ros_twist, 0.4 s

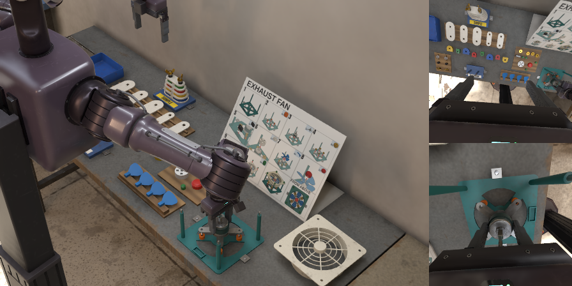R 338 -330 69, 0 0 -100, -100 8 0, 51. L 510 115 467, 0 0 -100, 0 -100 0, 110. Base. Camera -576 -1173 1452, 55 52 -65, 68 -73 -1

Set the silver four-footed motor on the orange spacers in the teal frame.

right_twist: {linear: {x: -0.001, y: 0.001, z: -0.020}, angular: {x: -0.01, y: 0.02, z: 0.00}}
right_gripper: {position: 0.038}
left_twist: {linear: {x: 0.000, y: 0.000, z: 0.000}, angular: {x: 0.00, y: 0.00, z: 0.00}}
left_gripper: {position: 0.110}
cmd_vel: {linear: {x: 0.000, y: 0.000}, angular: {z: 0.000}}
